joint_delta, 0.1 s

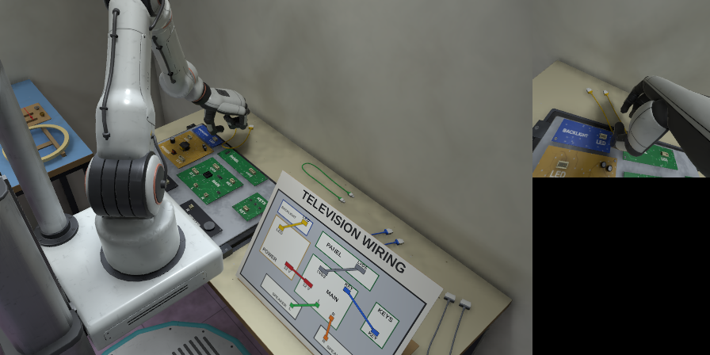R joints -48 37 112 107 -38 -36, 540 376 71, 7 6 -100, 98 -20 6, 13, tips 24 42 155, 25 91 157, 9 62 105, -14 57 93, -30 56 84. Torso joints 585. Base. Camera -142 -636 967, 47 57 -67, 77 -64 0

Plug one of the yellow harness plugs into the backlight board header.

R505552443441501658501t500500500i500499500m500500500r500500500l501500500 B500500500
